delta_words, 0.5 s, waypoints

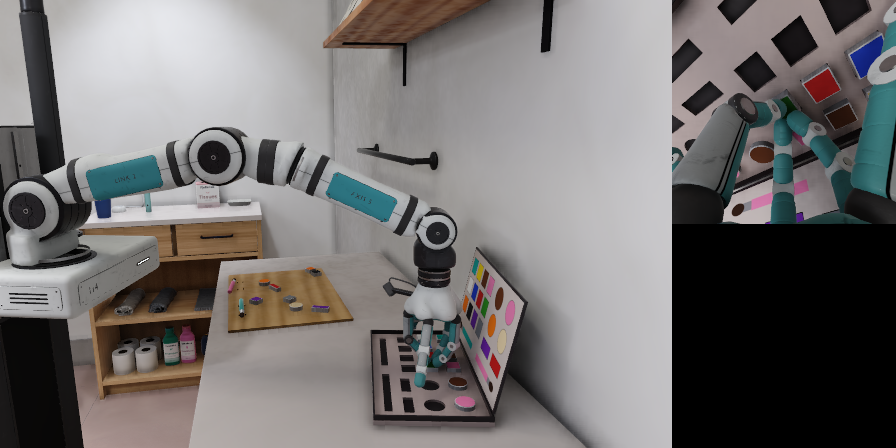R 175 440 867, 0 100 0, 100 0 -6, 5, tips 0 -10 146, 109 -35 133, 7 8 146, -7 8 146, -110 -36 132. Base. Camera 474, 0 20 98, 100 2 0

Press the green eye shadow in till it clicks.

R left 3 down 29 tipaway 0 close 3t500501500i499500500m498499499r502499499l502501501 B500500500
